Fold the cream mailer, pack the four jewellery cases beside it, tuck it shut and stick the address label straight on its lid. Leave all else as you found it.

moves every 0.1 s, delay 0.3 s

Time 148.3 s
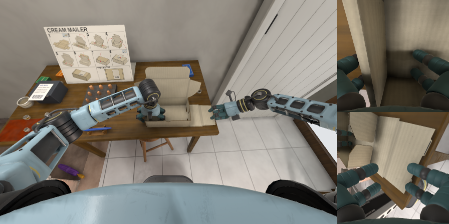C558 R553638331428570505568568529040t519472613i519528612m481528612r481472612e618559268 L476643329491600502600509501059t518538620i519462620m481462620r481539620e415589290 E500558

R504505503483499496500
R501507503487499497500
R499509501
R498508500 Lr500508504
R498506500
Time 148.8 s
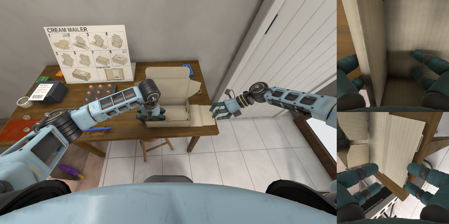C558 R556639331431572490570570515040t519472613i519528612m481528612r481472612e614560275 L476643329491600502600509501059t518538620i519462620m481462620r481539620e415589290 E500558

R499504500
hold
Lr500507504
hold
hold
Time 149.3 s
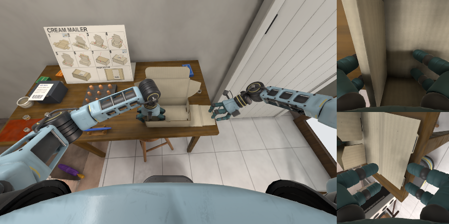C558 R555642331432572487571569514040t519472613i519528612m481528612r481472612e612561277 L476643329491600502600509501059t518538620i519462620m481462620r481539620e415589290 E500558

R497500500 Lr500507505
R495500500
R493500500 Lr500506505
R493500500i500501501
R494501500
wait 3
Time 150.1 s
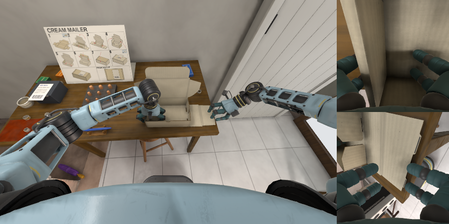C558 R554641331432572488571569514040t519472613i519528612m481528612r481472612e612561277 L476643329491600502600509501059t518538620i519462620m481462620r481538620e415589290 E500558

R498501500497499494500e496493507
R501501500496499489500i500502502
R501501501495499489500
R501502501496500492500
R499502501497500496500 Lr500507504
